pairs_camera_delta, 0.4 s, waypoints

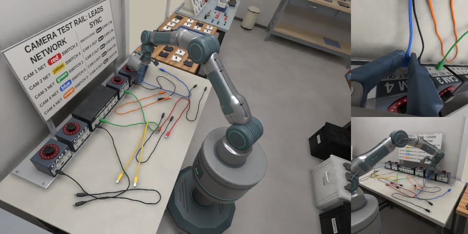R -218 -220 1204, -32 84 45, -24 39 -89, 12. Base. Camera 842, 17 -65 -74

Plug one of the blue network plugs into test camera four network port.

position x=-2 y=+1 z=+1 rotation rx=-0.3 ry=+0.0 rz=+0.6 grip=-12
